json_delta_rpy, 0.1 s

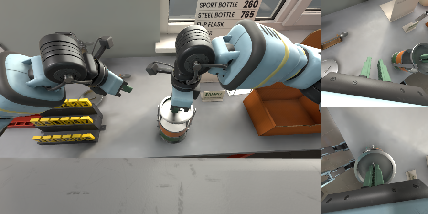R 397 -47 165, 0 8 -100, 99 -12 -1, 4. L 469 120 185, 41 -33 -85, -63 -77 0, 20. Base. Camera 166 0 535, 54 0 -84, 0 -100 0

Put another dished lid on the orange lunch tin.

{"right": {"position": {"x": -0.3, "y": -0.3, "z": -9.4}, "grip": 0.00}}
